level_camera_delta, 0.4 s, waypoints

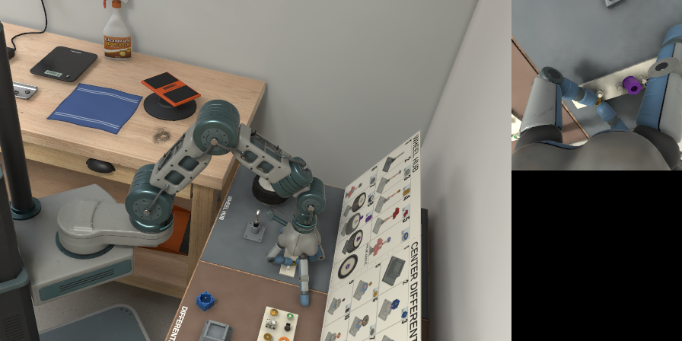R 243 1148 1013, 0 100 0, 98 0 17, 6, tips 0 -12 127, 124 0 138, 0 13 127, -124 0 138. Base. Camera 1143, 8 63 77, 99 -12 0

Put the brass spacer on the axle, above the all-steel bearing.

R500489500500500500494t500502498i490500508m500497498r509500508 B500500500
